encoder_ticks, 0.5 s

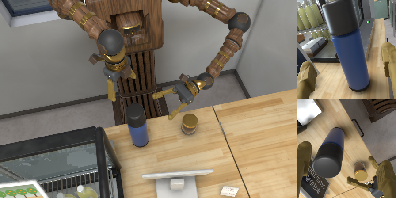R joints 144 3 36 81 155 71 174, 495 -74 1241, 0 0 -100, -68 73 0, 100. L joints 72 50 85 99 20 -23 52, 525 66 1096, 34 -94 -6, -94 -34 0, 100. Torso joints 513. Camera 1010 -47 1929, -54 6 -84, 20 98 -5
3683,2087,2460,2970,3814,2851,4032,100,2868,2617,3014,3176,2271,1790,2635,100,513

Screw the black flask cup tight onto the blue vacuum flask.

done
